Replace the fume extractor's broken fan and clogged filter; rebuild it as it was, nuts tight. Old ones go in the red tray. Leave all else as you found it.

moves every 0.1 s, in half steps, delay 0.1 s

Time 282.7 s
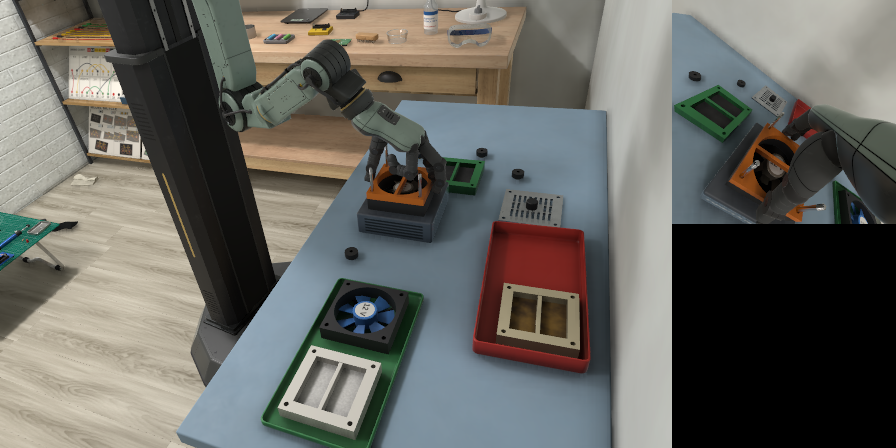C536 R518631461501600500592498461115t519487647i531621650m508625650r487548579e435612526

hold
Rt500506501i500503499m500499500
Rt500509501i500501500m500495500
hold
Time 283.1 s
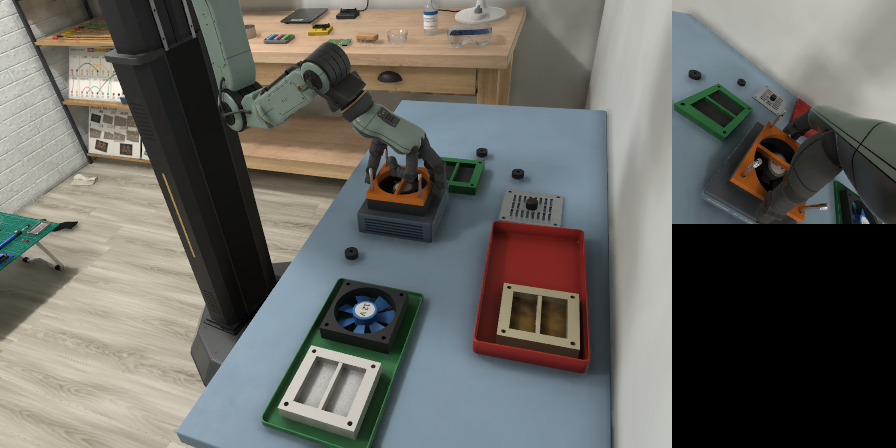C536 R518632461501600499592498461115t519489648i530624650m508625650r487548579e435612526

Rt500501501m500496500
Rt500504501i500498501m500500499
Rt501521503i500490503m500492501r500500498
Rt501540501i499481505m500483501r500500496
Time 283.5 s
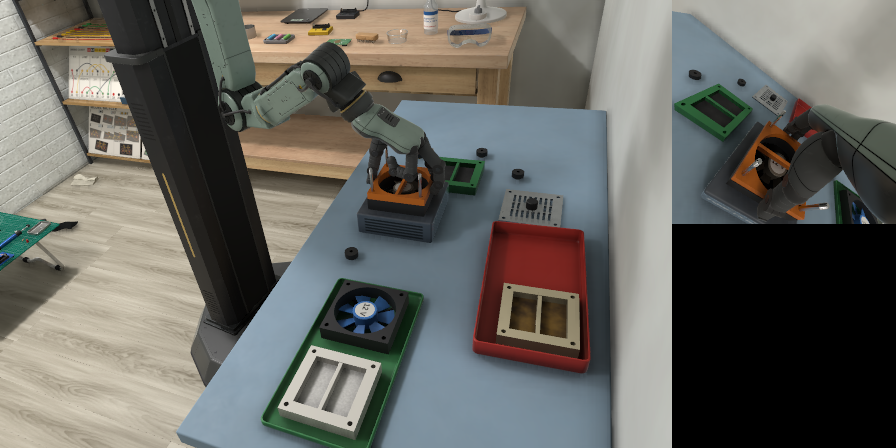C536 R518632461501600499592498461112t519492649i530624649m508622650r487548579e435612526

Rt502554497i499475504m500476500
R500498500t502552497r500500496
R502492499t502550497r500500497
R502482499t502548498i499477504r500500497
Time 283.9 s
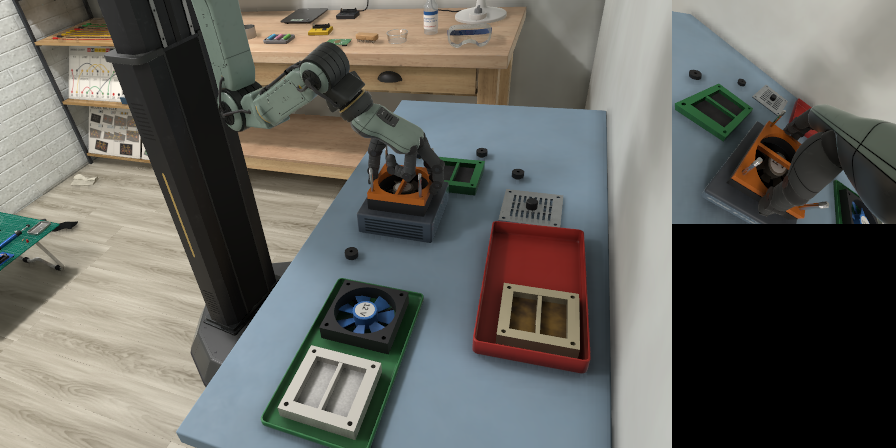C536 R518632461502600499592498461106t520496649i531622650m509621650r487548575e435612526

R502462499t502547498i499478504m499478499r500501497
R502446499t501546499r500501497
R502436499m499478500r500501497
R502432499t501545499i499478504r500501497
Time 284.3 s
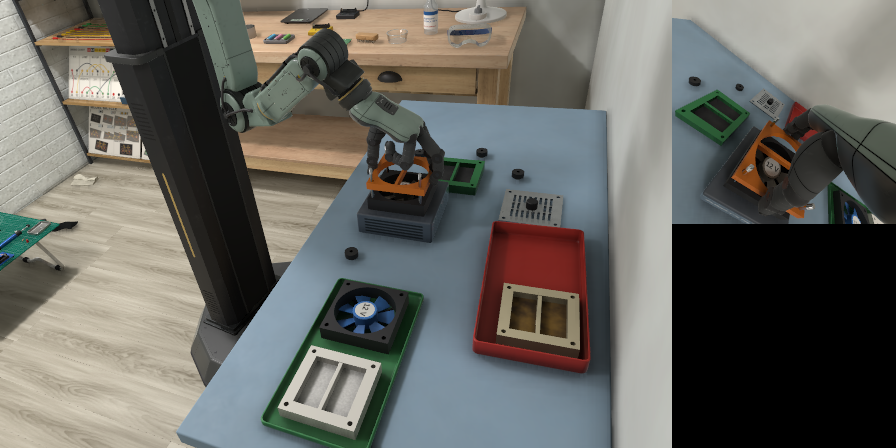C536 R518625461502600499592498461107t520496649i531622650m508621650r487549571e437611523

R504442500r500501498
R509458504
R523476519r500502499
R536488535
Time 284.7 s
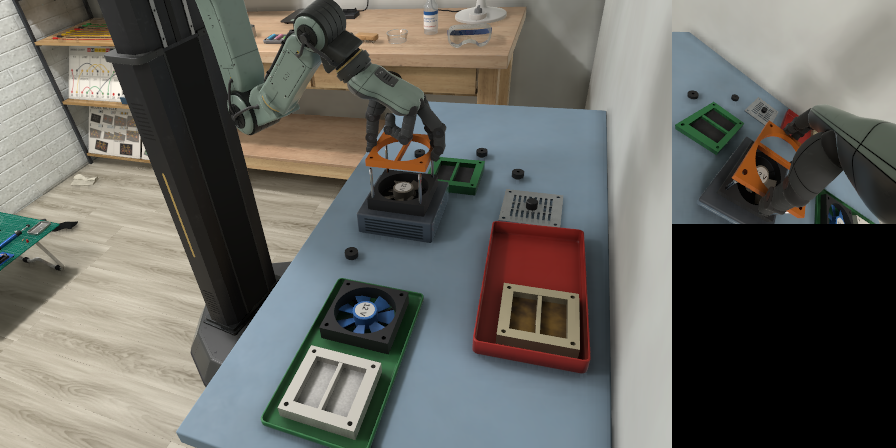C536 R519613461502600499592498461107t519496649i531622650m508621650r487550568e443611518

R552496551
R567498565
R576500572
R578502573
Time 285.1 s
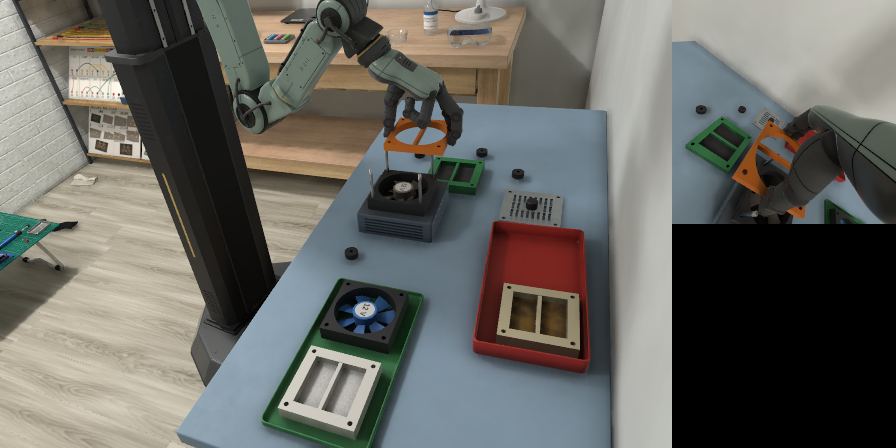C536 R530612472501600499592499460107t519496649i531622650m508621650r487552567e447610518

R574506568
R564516560
R546534545
R530552529
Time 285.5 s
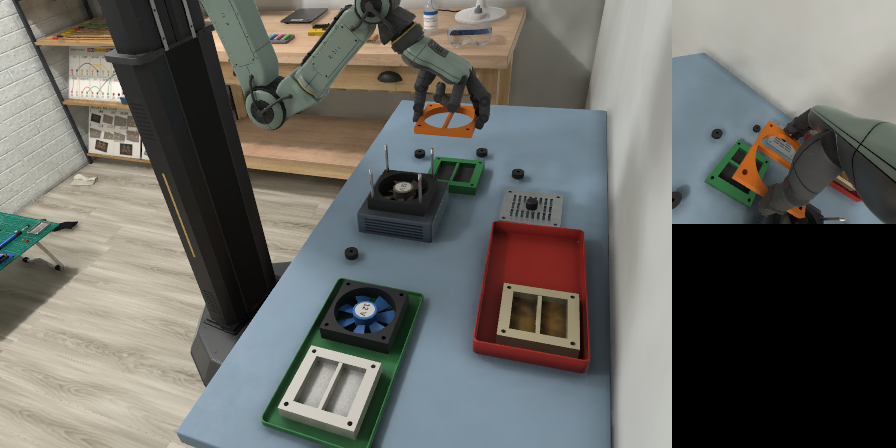C536 R546614487501600499592499460107t519496649i531622650m508621650r487552567e453609520

R514566513
R504572502
R497574499
R497570499
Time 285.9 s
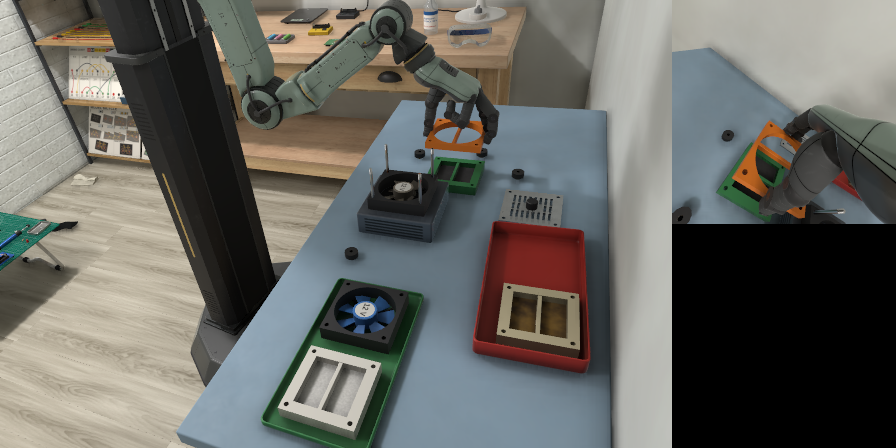C536 R550627491501600499592499461107t519496649i531622650m508621650r487552567e448610523

R496558498
R496540498
R499522498
hold
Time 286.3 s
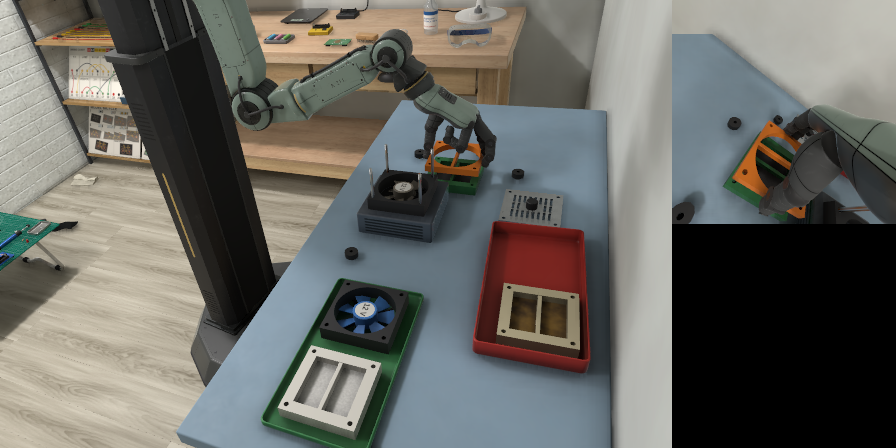C536 R550639491501600500592499461107t519496649i531622650m508621650r487552567e443611525

R500502500t503545499
hold
hold
hold
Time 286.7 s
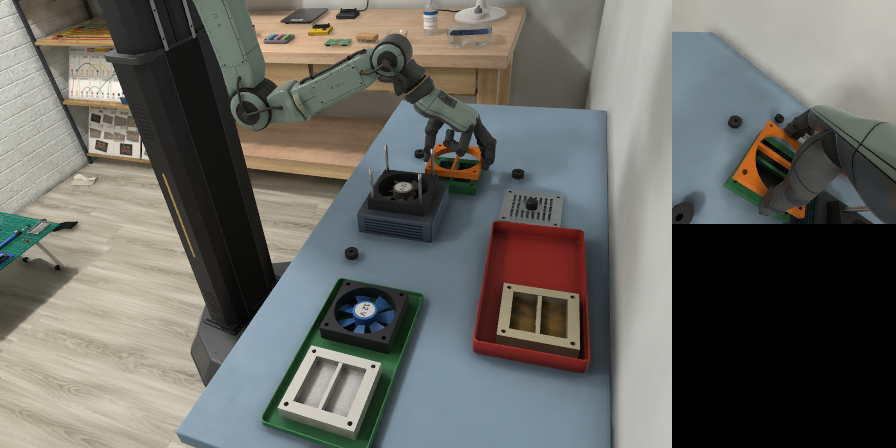C536 R550640491501600500592498461107t520496649i531622650m508621650r487552567e443611525

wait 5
R497516499
R496530500497500499500
R497526502
R498514501
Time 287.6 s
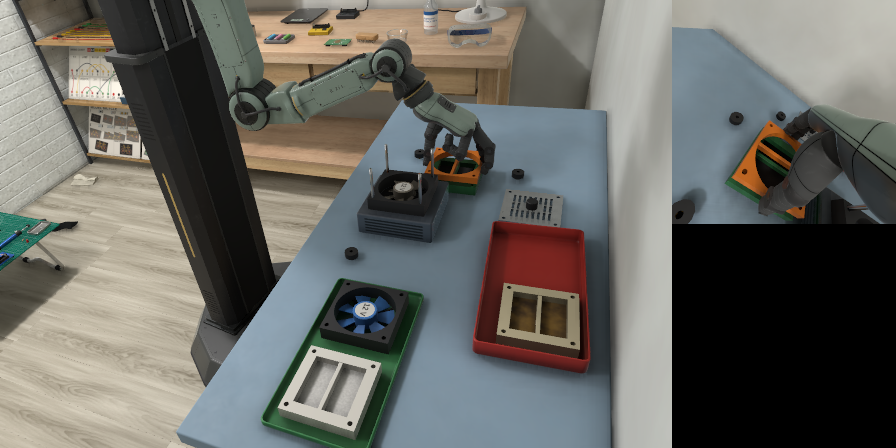C536 R550644491501600499592498461107t520496649i531622650m508621650r487552567e441611526

hold
hold
Rt501533501i499484503m500483500
R498500501t500511502i500495502m500494501
R498498501t500499500i500501500m500501500
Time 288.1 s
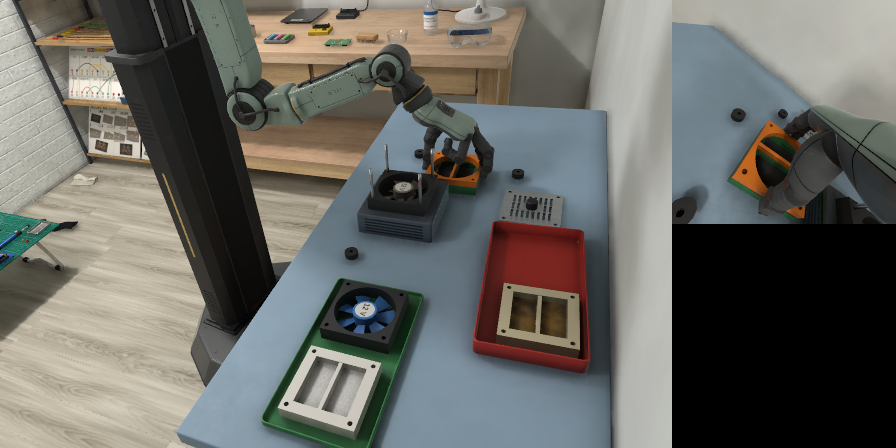C536 R549646491502600498592498461107t520496649i531622650m508621650r487552567e440611526

R500498500
R500496500m500501500
R500494500t500501501i500501500m500501500
R500488500t500499500m500502500
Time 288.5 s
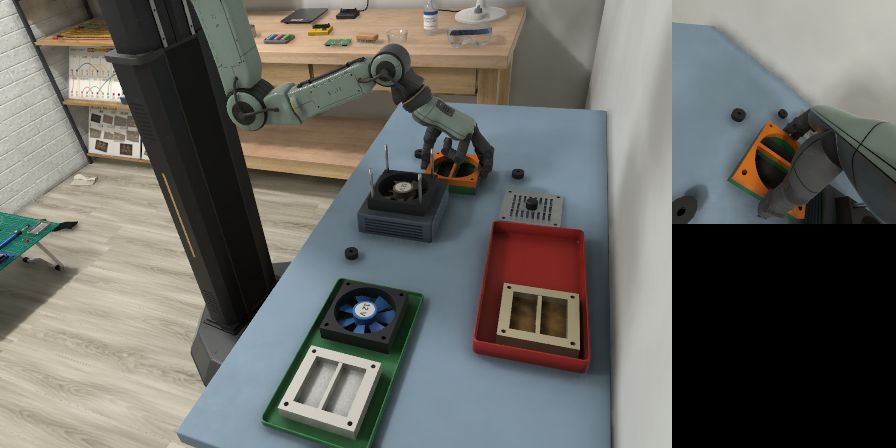C536 R549645491502600498592498461111t520493648i531624650m509623650r487552567e440611526

R502478499t500498500m500502500
R502458499
R500438500t500502500i500499500m500499500r500496513
R495422496t500507500i500495500m500495499
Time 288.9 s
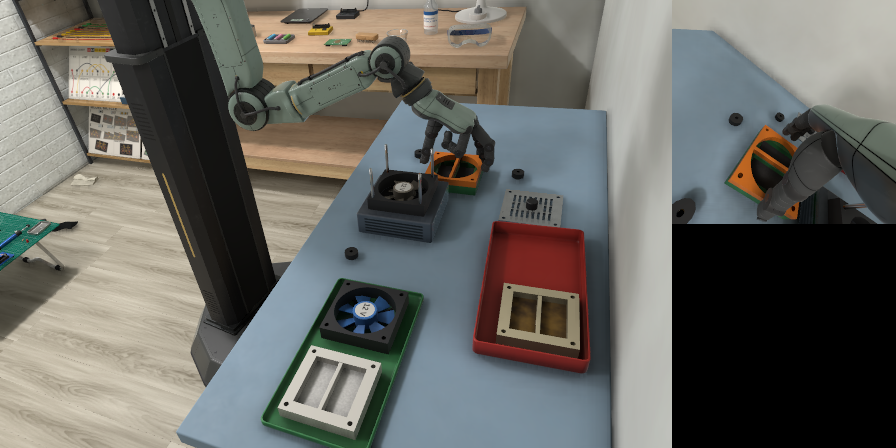C536 R549640491502600498592497461114t520490649i531623650m509625650r487552567e442611525

R487416489t500509500i500493500m500492500
R470414471t500510500i500494499m500490500
R452420452t500510500i500495498m500490500
R434438437502500503500t500511500i500495499m500489500
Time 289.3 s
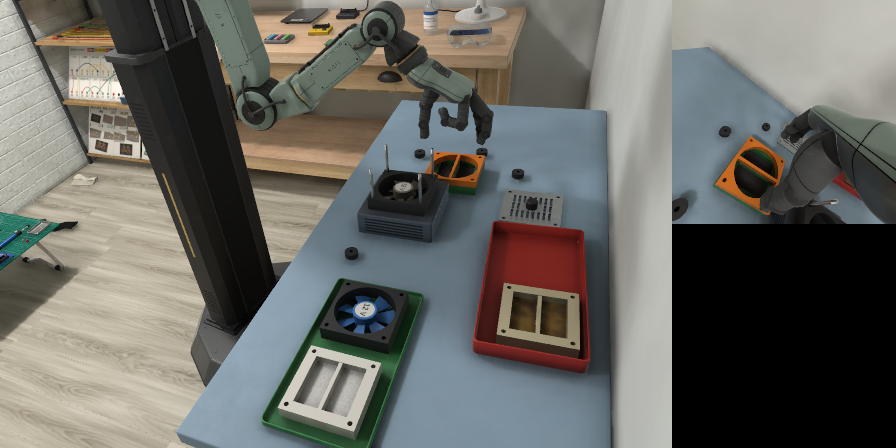C536 R546622488502600498592497461095t520501649i530613651m509616650r487548580e447611523

R420458424t500511500i500493500m500489500
R417478419502500503500t500510500i500491500m500489500
R419494422t500509500i500490500m500490500
R433502435502500503500t500509500i501490500m500490500
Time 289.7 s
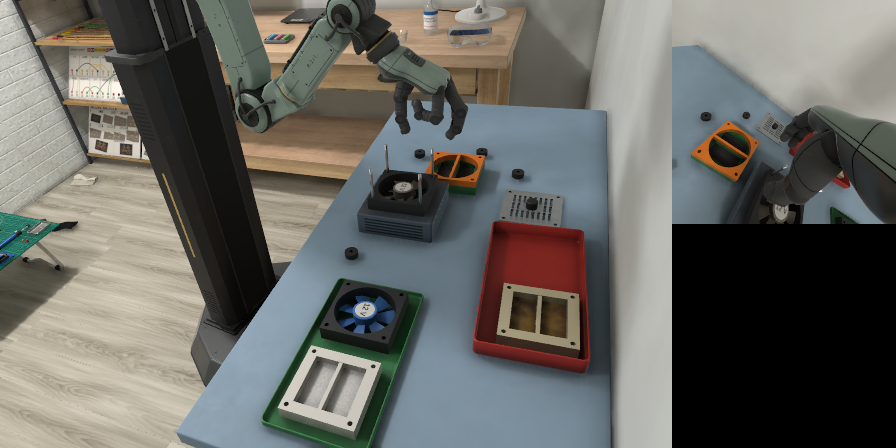C536 R530612472502600499592498461070t520514649i530605650m508602650r487548580e446610519

R449502451t500508500i501490500m500489500
R470502471t500501500i500490500m500495500
R486502487t500502500i500495500m500496500
hold
